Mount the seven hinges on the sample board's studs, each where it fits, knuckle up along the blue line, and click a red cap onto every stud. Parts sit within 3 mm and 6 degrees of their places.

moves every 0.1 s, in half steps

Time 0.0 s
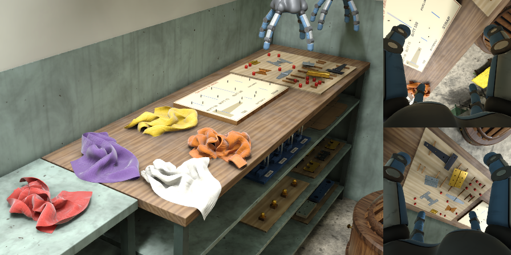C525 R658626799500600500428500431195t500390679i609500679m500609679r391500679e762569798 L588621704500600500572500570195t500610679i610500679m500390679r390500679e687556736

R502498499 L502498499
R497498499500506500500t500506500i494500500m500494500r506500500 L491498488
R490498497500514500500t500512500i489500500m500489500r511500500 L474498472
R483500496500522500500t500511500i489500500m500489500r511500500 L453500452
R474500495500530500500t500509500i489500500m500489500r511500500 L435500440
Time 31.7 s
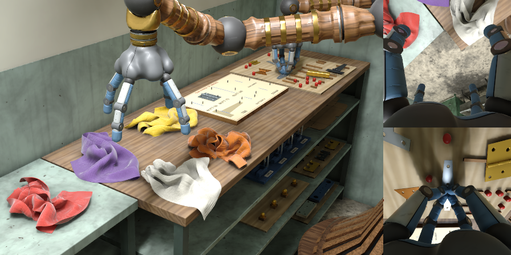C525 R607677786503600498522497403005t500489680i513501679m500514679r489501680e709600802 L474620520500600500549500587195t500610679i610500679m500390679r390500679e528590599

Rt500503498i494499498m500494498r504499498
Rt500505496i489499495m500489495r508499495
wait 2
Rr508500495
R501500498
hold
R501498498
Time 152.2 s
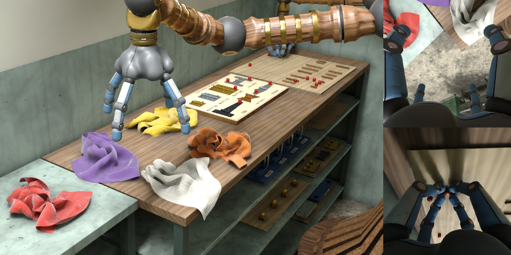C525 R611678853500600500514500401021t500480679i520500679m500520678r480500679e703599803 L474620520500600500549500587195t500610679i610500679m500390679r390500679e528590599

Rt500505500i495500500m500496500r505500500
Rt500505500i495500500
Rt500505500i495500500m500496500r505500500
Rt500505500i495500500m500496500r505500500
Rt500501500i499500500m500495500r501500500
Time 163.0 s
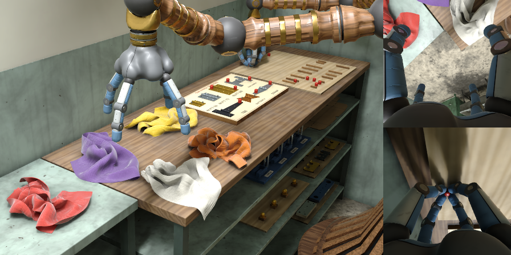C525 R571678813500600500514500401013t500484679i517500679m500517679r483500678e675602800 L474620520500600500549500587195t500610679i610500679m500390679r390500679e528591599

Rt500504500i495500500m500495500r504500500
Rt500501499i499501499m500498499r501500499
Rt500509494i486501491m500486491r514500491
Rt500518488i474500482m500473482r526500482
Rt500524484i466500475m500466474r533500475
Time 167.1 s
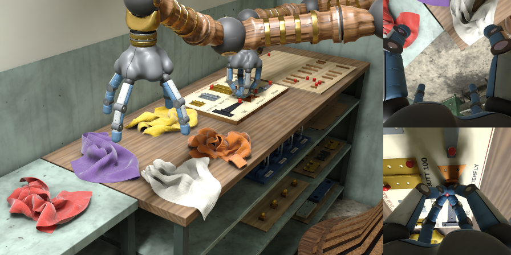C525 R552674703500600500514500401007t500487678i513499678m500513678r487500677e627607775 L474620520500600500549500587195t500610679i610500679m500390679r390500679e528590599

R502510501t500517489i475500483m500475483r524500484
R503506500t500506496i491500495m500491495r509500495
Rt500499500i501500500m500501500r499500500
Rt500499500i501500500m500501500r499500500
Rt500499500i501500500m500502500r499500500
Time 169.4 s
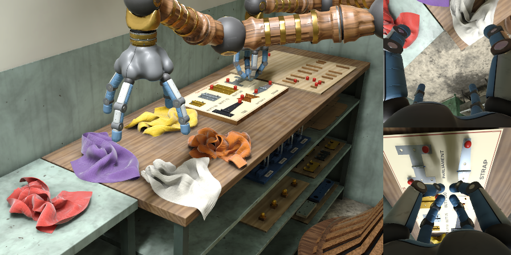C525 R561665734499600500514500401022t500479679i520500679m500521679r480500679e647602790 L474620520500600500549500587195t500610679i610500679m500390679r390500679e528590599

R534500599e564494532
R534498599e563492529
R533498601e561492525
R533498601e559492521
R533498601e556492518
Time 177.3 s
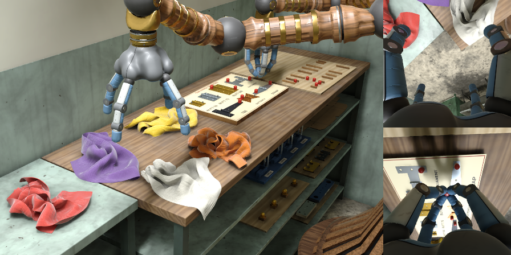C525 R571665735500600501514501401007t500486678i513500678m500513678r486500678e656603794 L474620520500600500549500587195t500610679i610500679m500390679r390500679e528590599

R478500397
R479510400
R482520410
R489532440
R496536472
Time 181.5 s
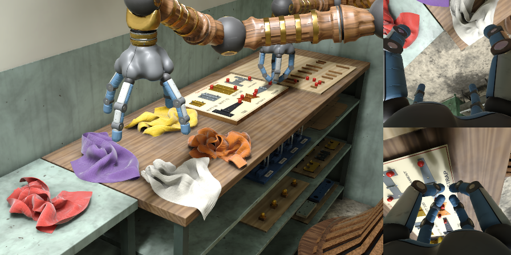C525 R587665724499600500493500400022t500479679i520500678m500520679r480500678e659603795 L474620520500600500549500587195t500610679i610500679m500390679r390500679e528590599

R590500556500524497500e604500531
R590500556501526498500e608506525
R590500556501526498500e612502520
R590500556500524497500
R589500558500524497500
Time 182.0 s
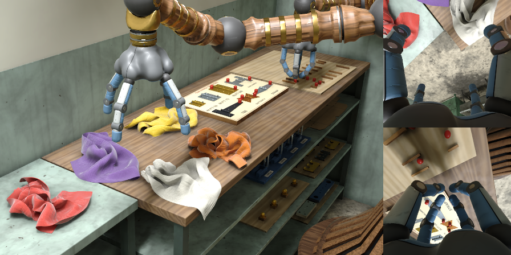C525 R611665739500600500470500405022t500479679i520500678m500520679r480500678e691604801 L474620520500600500549500587195t500610679i610500679m500390679r390500679e528590599

R589500558501524498500
R590500556501524498500
R589500555500524500500
R586508552500526500500
R579516548500524497500
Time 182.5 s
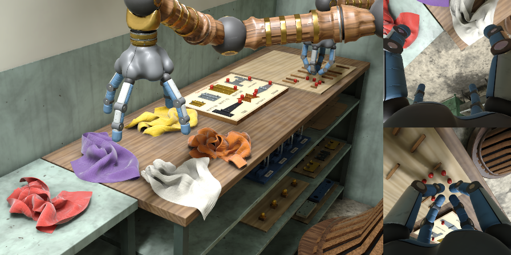C525 R635666754499600500448500415022t500479679i520500678m500520679r480500678e728604797 L474620520500600500549500587195t500610679i610500679m500390679r390500679e528590599

R555528533500516497500
R527532517
R510522507
hold
hold
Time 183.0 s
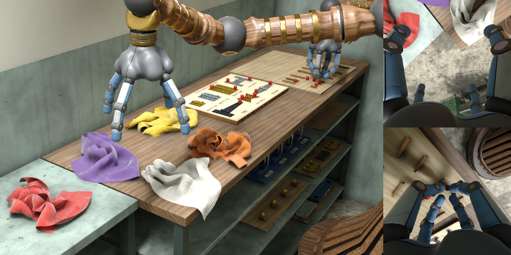C525 R641671758500600500444500417022t500479679i520500678m500520679r480500678e739605792 L474620520500600500549500587195t500610679i610500679m500390679r390500679e528590599

R501498498
hold
hold
hold
R501500498
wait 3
R500506500t500505500i496500500m500496500r504500500
R500512500
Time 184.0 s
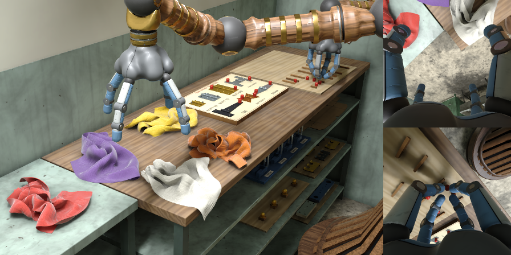C525 R640672757500600500444500417020t500480679i520500679m500520679r480500678e738606792 L474620520500600500549500587195t500610679i610500679m500390679r390500679e528590599

R501514498t500505500i496500500m500496500
R502514497t500504500i495500500m500495500r504500500
R504512495t500503499i496500498m500496498r504500498
R508508493t500509495i487500493m500487493r513500493
R512504487t500501500i499500500m500499500r501500500
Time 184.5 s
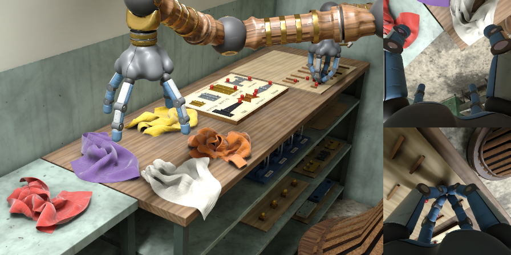C525 R641676757500600500444500417005t500487678i512500677m500512677r487500677e739608792 L474620520500600500549500587195t500610679i610500679m500390679r390500679e528590599

R517500480t500505498i493500497m500493497r507500497
R519498477t500501500i499500500m500499500r501500500
R518498479t500503498i496500498m500496498r504500498
R511500488t500500499i499500499m500499499r500500499
R505500496t500495500i505500500m500505500r495500500
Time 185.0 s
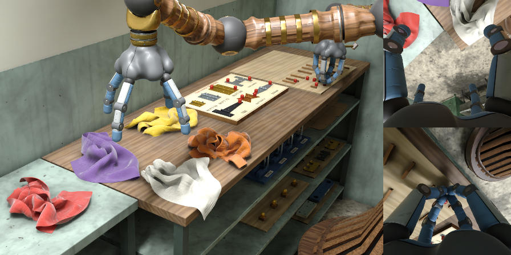C525 R645676752500600500444500417005t500487678i512500677m500512677r488500677e742608790 L474620520500600500549500587195t500610679i610500679m500390679r390500679e528590599

Rt500492501i508500501m500509501r492500501
Ri508500502m500508502r492500502
hold
hold
Rm500501500
hold
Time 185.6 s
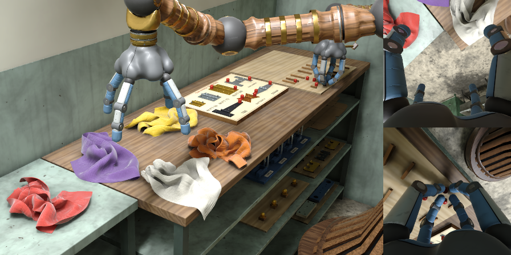C525 R645676752500600500444500417021t500480679i520500679m500520679r479500679e741608790 L474620520500600500549500587195t500610679i610500679m500390679r390500679e528590599

hold
R502504504
R501508508
R502510507
R502512501
hold
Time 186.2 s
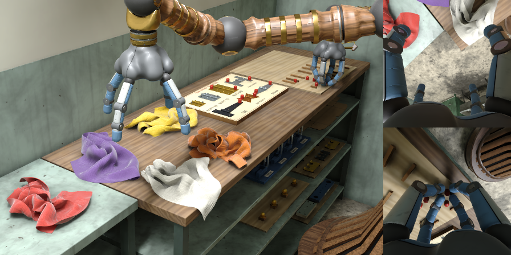C525 R645678753500600500444500417021t500480679i520500679m500521679r479500679e742609790 L474620520500600500549500587195t500610679i610500679m500390679r390500679e528590599

hold
hold
Rt500504500i495501500m500495500r505501500
hold
Rt500505500i495501500m500495500
Rt500505500i494500500m500495500r505500500
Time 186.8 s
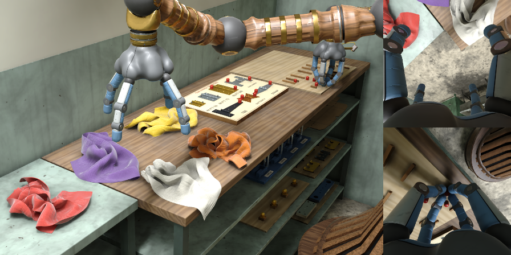C525 R645678753500600500444500417013t500484679i516500679m500516679r483500679e742609790 L474620520500600500549500587195t500610679i610500679m500390679r390500679e528590599

Rt500505500i495500500m500495500r505500500
Rt500501499i499500499m500499499r501500499
R502502501t500509494i486500491m500486491r514500491
Rt500518488i473500481m500473481r526500482
Rt500524484i465500474m500465474r534500475
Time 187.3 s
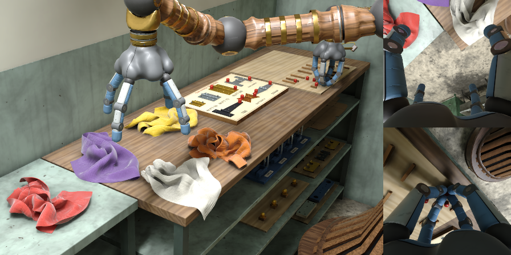C525 R645678753500600500444500417008t500486678i513500678m500514678r486500678e742609790 L474620520500600500549500587195t500610679i610500679m500390679r390500679e528590599

Ri466500475m500467476
hold
Ri467500476
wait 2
R501474498
R496448495
R473438480
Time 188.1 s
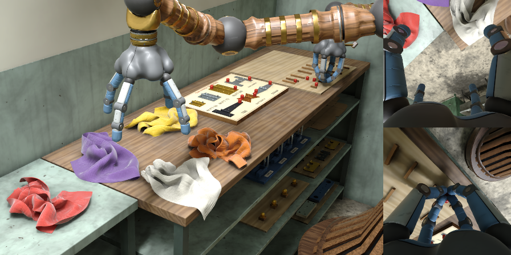C525 R644673752500600500444500417007t500487678i513500678m500513678r486500678e741607791 L474620520500600500549500587195t500610679i610500679m500390679r390500679e528590599

R445442463
R423464446
R412488438
R410498434
R410500434e347486517
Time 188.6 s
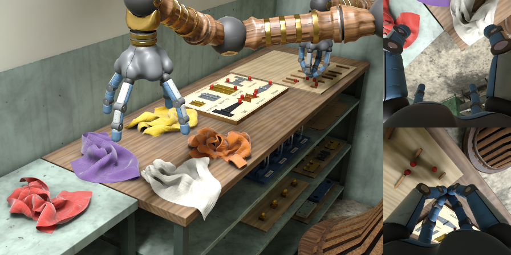C525 R624665739501600500444500417007t500487678i513500678m500513678r486500678e707609799 L474620520500600500549500587195t500610679i610500679m500390679r390500679e528591599

R411498435e349462514
R410498437e358478498
R410498437
R411500435
R410500437
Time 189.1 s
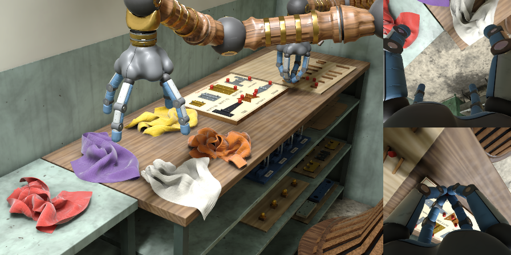C525 R599665721501600500444501417007t500487678i513500678m500513678r486500678e668605797 L474620520500600500549500587195t500610679i610500679m500390679r390500679e528591599

R412498438
R412498438
R410500440e398494450
R409500438
R410498440
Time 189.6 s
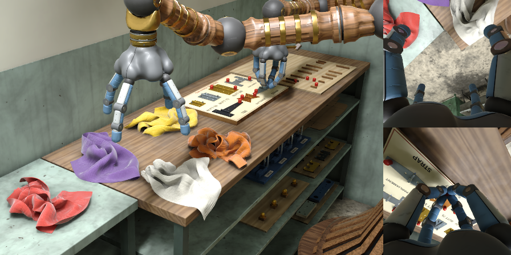C525 R573665703502600500444501417007t500487678i513500678m500513678r486500678e638605784 L474620520500600500549500587195t500610679i610500679m500390679r390500679e528591599

R410498440
R410498440e417488434
R410498440e421484432
R410498440e426486429
R410500440e429488424
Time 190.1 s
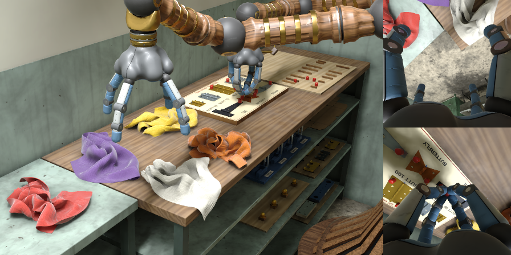C525 R548665686502600500444501417007t500487678i513500678m500513678r486500678e615602765 L474620520500600500549500587195t500610679i610500679m500390679r390500679e528591599

R409500441e433486419
R412508444e440490416
R420516447e451494422
R446530466
R473538486
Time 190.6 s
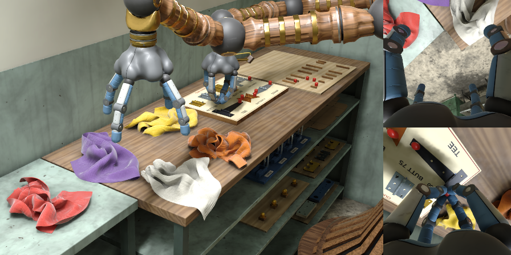C525 R527669671502600500444501417007t500487678i513500678m500513678r486500678e600600744 L474621520500600500549500587195t500610679i610500679m500390679r390500679e528591599

R493526500
hold
R502498504500500503500
hold
R502500501
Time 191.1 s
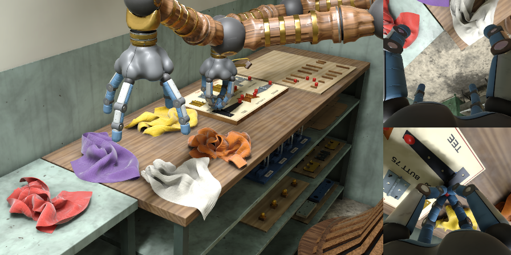C525 R525673670500600500444500417007t500487678i513500678m500513678r486500678e600602743 L474620520500600500549500587195t500610679i610500679m500390679r390500679e528590599

R502504501
R503508502
R503510502
R502510501t500517489i474500483m500475483r525499483
R502506501t500506497i491500495m500491495r509500495
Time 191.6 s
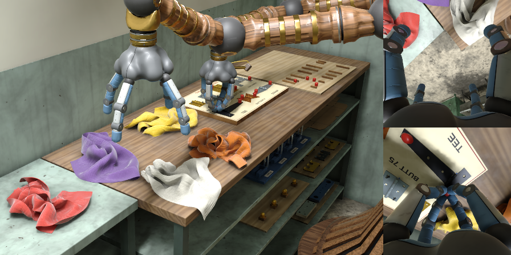C525 R525675671500600500444500417007t500487678i513500678m500513678r486500678e601603743 L474620520500600500549500587195t500610679i610500679m500390679r390500679e528590599

Rt500499500i501500500m500501500r499500500
Rt500499500i501500500m500501500r499500500
Rt500498500i501500500m500501500r498500500
Rt500498499i502500499m500502499r498500499
Rt500497499i503500499m500503499r497500499
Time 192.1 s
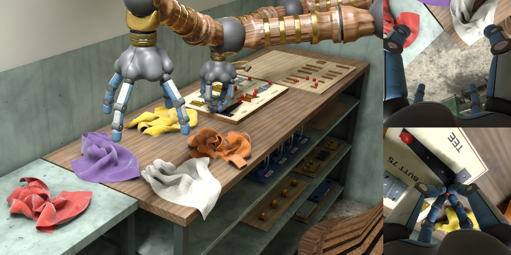C525 R525675671500600500444500417013t500483678i516500678m500516678r483500678e601603743 L474620520500600500549500587195t500610679i610500679m500390679r390500679e528590599

Rt500497499i503500499m500504499
Rt500498500m500502500
Rt500499501i503500501m500502501r498500501
Rt500499501
Rt500499501m500501501
Rr499500501
hold
Rt500499500
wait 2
R504498501
hold
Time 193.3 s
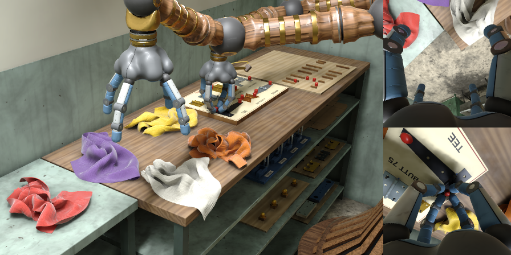C525 R525675671500600500444500417021t500479679i520500679m500520679r479500679e601603743 L474620520500600500549500587195t500610679i610500679m500390679r390500679e528590599

hold
hold
R503478502
R508458506500498500500
R530448520500494500500
R555452537500490500500e526482553
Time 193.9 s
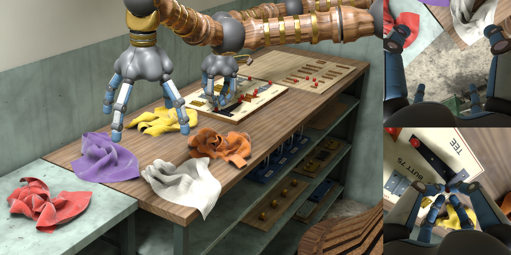C525 R528668672500600501446501416022t500479679i520500679m500520679r479500679e602601747 L474621520500600500549500587195t500610679i610500679m500390679r390500679e528590599

R573470553500488500500e541492569
R582490560498484499500e552504575
R587500564498484499500
R587500564501484498500
R587498564501484498500
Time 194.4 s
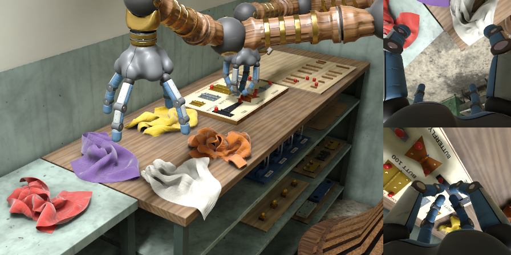C525 R549665688499600500458500409022t500479679i520500679m500520679r479500679e617601768 L474620520500600500549500587195t500610679i610500679m500390679r390500679e528590599

R587498564500484497500e569502565
R587500564500484497500
R587500564501482498500
R588502562501482498500
R588500562500484497500e586496555
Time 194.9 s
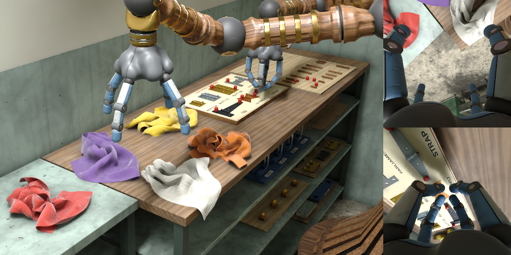C525 R572665705498600500473500404021t500479679i520500679m500520679r479500679e639603785 L474620520500600500549500587195t500610679i610500679m500390679r390500679e528590599

R589500565500484497500
R589500565500484497500
R587500564501484498500
R587500564501484498500
R587500564501484498500e607482533
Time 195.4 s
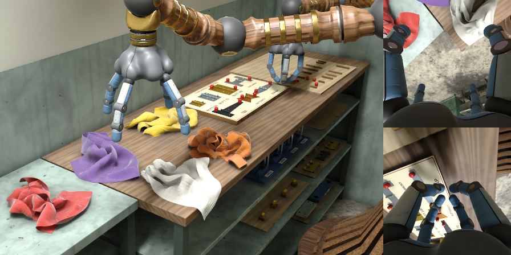C525 R596665722499600500488500401021t500479679i520500679m500520679r479500679e667601798 L474620520500600500549500587195t500610679i610500679m500390679r390500679e528590599

R588500562500484497500
R588498562500484497500
R586500562501484498500
R586500562501484498500
R586500562501484498500
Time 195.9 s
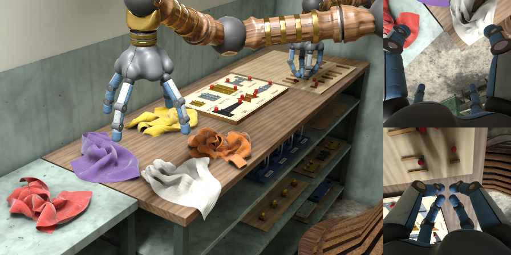C525 R619665739499600500503500400021t500479679i520500679m500520679r479500679e702596803 L474620520500600500549500587195t500610679i610500679m500390679r390500679e528590599

R584506561500482500500
R577516554500484500500
R555528537501490498500
R527532520
R510522507
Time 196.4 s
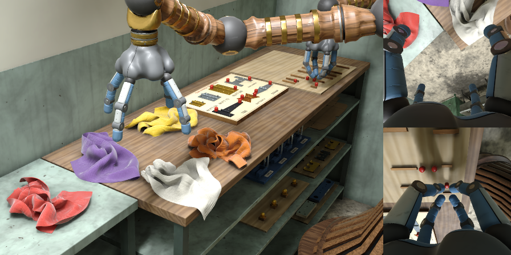C525 R636670751499600500515500401021t500479679i520500679m500520679r480500679e728594799 L474620520500600500549500587195t500610679i610500679m500390679r390500679e528590599

hold
hold
hold
hold
hold
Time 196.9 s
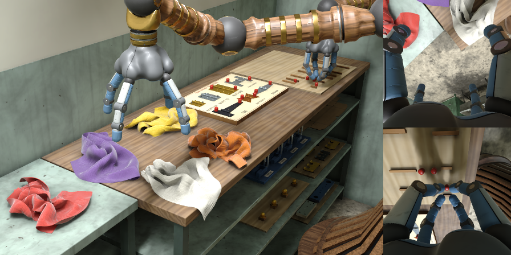C525 R636671752500600501514501401021t500479679i520500679m500520679r480500679e728594799 L474620520500600500549500587195t500610679i610500679m500390679r390500679e528590599

R501500498
R500500497
hold
hold
hold
R502506501t500505500i496500500m500495500r505500500
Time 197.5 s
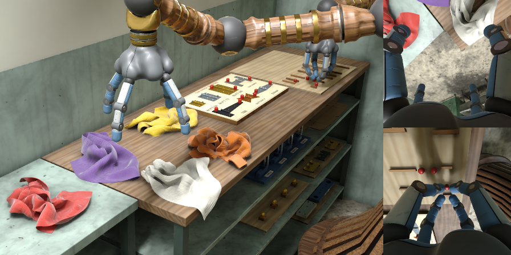C525 R635671751500600501514501401021t500479679i520500679m500520679r480500679e728594799 L474620520500600500549500587195t500610679i610500679m500390679r390500679e528590599

R502514501
R503516500t500505500i495500500m500495500r505500500
R503514500i497500500m500498500
R504510501t500505498i492500496m500492496r508500496
R508508503t500502500i498500500m500498500r502500500
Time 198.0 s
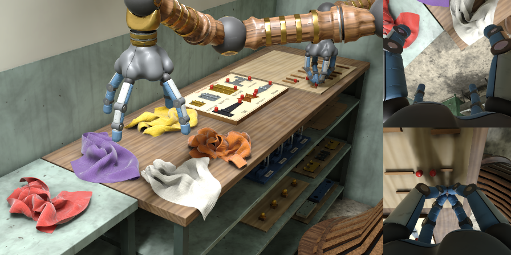C525 R636675752500600500514501401007t500487678i513500677m500513678r487500678e728596799 L474620520500600500549500587195t500610679i610500679m500390679r390500679e528590599

R514504508t500503498i495500497m500494497r506500497
R519502511t500504497i493500496m500493496r508500496
R514500508t500502498i496500497m500496497r504500497
Rt500496501i504500501m500504500r496500500
Rt500492502i509500502m500509502r491500502
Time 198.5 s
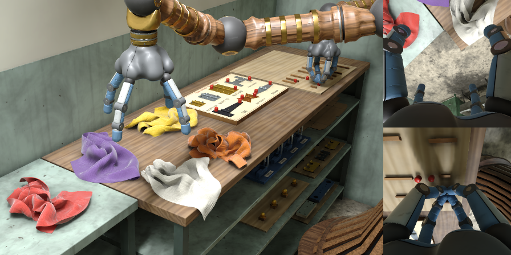C525 R639676753500600500514501401008t500486678i513500677m500513677r487500677e733595798 L474620520500600500549500587195t500610679i610500679m500390679r390500679e528590599

Rr491500502
hold
hold
Rr499500500
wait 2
R503504500
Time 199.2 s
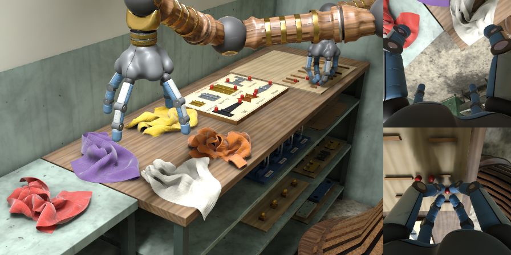C525 R638676753500600501514501401021t500480679i520500679m500520679r479500679e733595798 L474620520500600500549500587195t500610679i610500679m500390679r390500679e528590599

R503508500
R503510500
R501510498
R501506498
hold
Rt500503500i498500500m500497500r503500500
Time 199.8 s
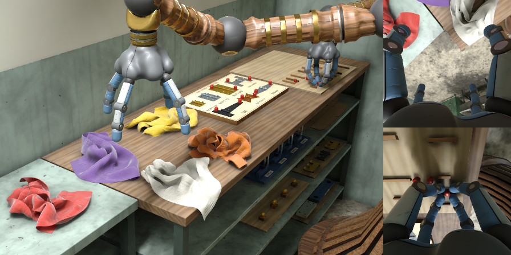C525 R639678753500600501514501401021t500480679i520500679m500520679r479500679e733597797 L474620520500600500549500587195t500610679i610500679m500390679r390500679e528590599

Rt500505500i495500500m500495500r505500500
Rt500505500
Rt500505500i495500500m500495500r505500500
Rt500505500i495500500m500495500r505500500
Rt500500499i495500500m499500500r503500500
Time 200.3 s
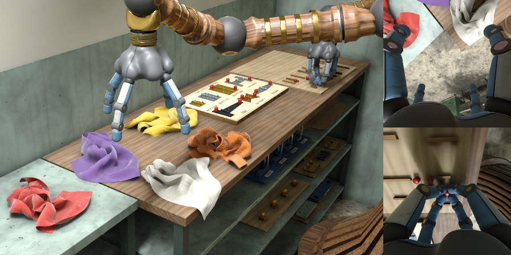C525 R639678753500600500514501401011t500485680i515500680m500515680r484500680e733597797 L474620520500600500549500587195t500610679i610500679m500390679r390500679e528590599

Rt500506497i493500496m500492496r508500496
Rt500515490i480500486m500479486r521500486
Rt500523485i469500476m500467476r532500476
Rt500524484i467500475m499465474r534500474
Rm499466475
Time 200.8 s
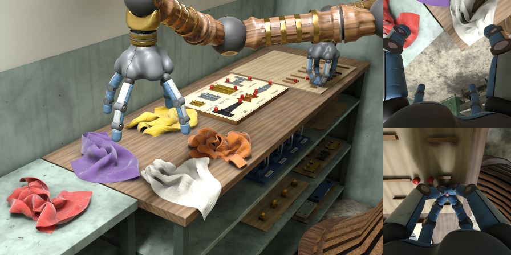C525 R639678753500600500514500401007t500487678i513499678m501514678r487501678e733597797 L474620520500600500549500587195t500610679i610500679m500390679r390500679e528590599

hold
Ri467501476r532499476
hold
hold
R500474500
R495448496
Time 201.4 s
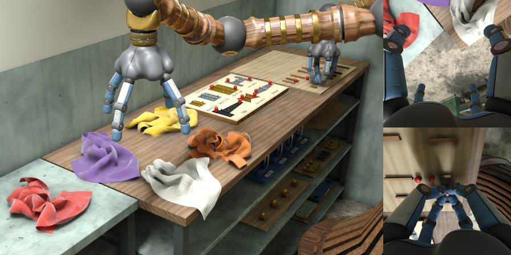C525 R638675753500600501514501401007t500487678i513499678m501514678r487501678e733596798 L474620520500600500549500587195t500610679i610500679m500390679r390500679e528590599

R469438485
R440442474e406480530
R416464463498500499500e374494530
R402488458e361512520
R399498456i467502476m498466475r532498476e361518510
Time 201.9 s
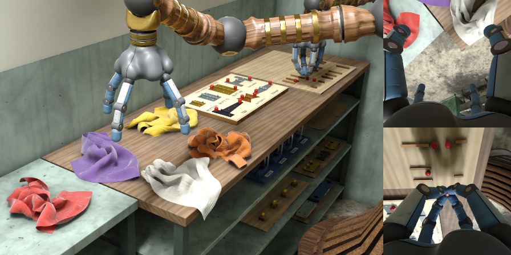C525 R618665745500600500514500401007t500487678i513499678m501514678r487501678e708593804 L474620520500600500549500587195t500610679i610500679m500390679r390500679e528591599

R400500454e366516501
R403498454e371512493
R401498455e375508485
R399500456e379504479
R401500455e385506471
